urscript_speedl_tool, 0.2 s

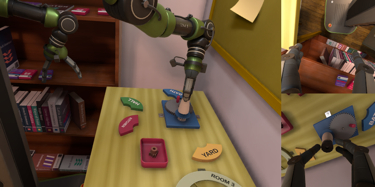R 207 401 686, 0 100 2, 30 -2 95, 38, tips 0 -28 145, 12 27 146, -12 27 147. L -311 426 809, 9 100 3, -95 10 -28, 126, tips 0 75 145, 12 -74 147, -12 -74 147. Camera 1339, 4 51 86, 100 -7 0

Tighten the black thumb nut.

speedl(in_tool([0.001, 0.001, 0.000, 0.03, 0.00, -2.09]), a=5) # right
rq_move(177) # right
set_thumb([0.000, 0.000, 0.000]) # right
set_index([0.000, 0.000, 0.000]) # right
set_middle([0.000, 0.000, 0.000]) # right
speedl(in_tool([0.000, 0.000, 0.000, 0.00, 0.00, 0.00]), a=5) # left
rq_move(0) # left
set_thumb([0.000, 0.000, 0.000]) # left
set_index([0.000, 0.000, 0.000]) # left
set_middle([0.000, 0.000, 0.000]) # left
